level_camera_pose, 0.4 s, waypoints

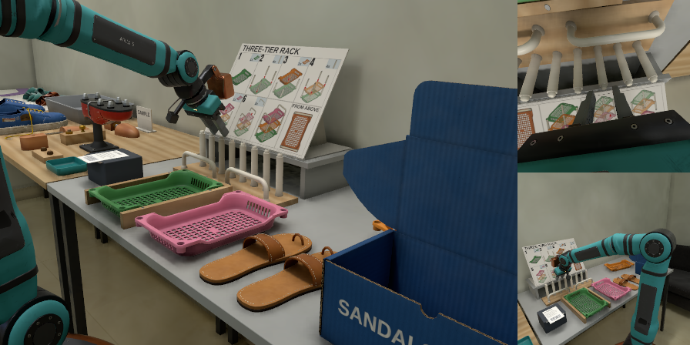R -107 275 1298, 41 78 47, -75 0 66, 31. Base. Camera 1195, 0 29 96, 100 -1 0
R473569574541578547425500566031 B500500500

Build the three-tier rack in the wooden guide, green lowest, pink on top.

R475579576
